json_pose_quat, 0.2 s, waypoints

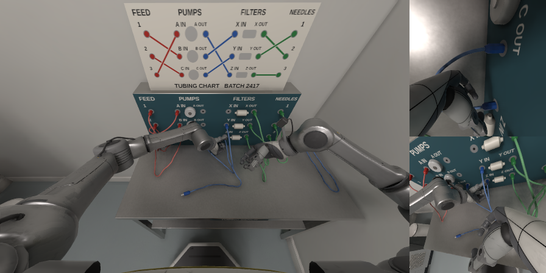R 406 -141 251, -42 76 -50, 76 0 -65, 17, tips 16 27 122, 17 74 124, 7 47 80, -11 43 72. L 671 -120 87, 59 -79 -19, 8 -17 98, 17, tips 16 -27 122, 17 -74 123, 7 -47 80, -11 -43 72. Base. Head 0 46. Camera 137 -3 685, 69 0 -72, 0 -100 0
{"right": {"position": [0.406, -0.141, 0.251], "rotation": [0.499, -0.706, -0.499, -0.056], "gripper": 0.017, "thumb": [0.016, 0.027, 0.122], "index": [0.017, 0.074, 0.124], "middle": [0.007, 0.047, 0.080], "ring": [-0.011, 0.043, 0.072]}, "left": {"position": [0.671, -0.120, 0.087], "rotation": [0.600, 0.736, 0.228, 0.212], "gripper": 0.017, "thumb": [0.016, -0.027, 0.122], "index": [0.017, -0.074, 0.123], "middle": [0.007, -0.047, 0.080], "ring": [-0.011, -0.043, 0.072]}, "base": [0.000, 0.000, 0.000], "head": [0.001, 0.802]}

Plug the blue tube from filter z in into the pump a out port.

{"right": {"position": [0.399, -0.086, 0.208], "rotation": [0.436, -0.670, -0.593, -0.096], "index": [0.017, 0.074, 0.123], "ring": [-0.011, 0.043, 0.071]}, "left": {"position": [0.661, -0.095, 0.104], "index": [0.018, -0.074, 0.123], "middle": [0.007, -0.047, 0.081]}}
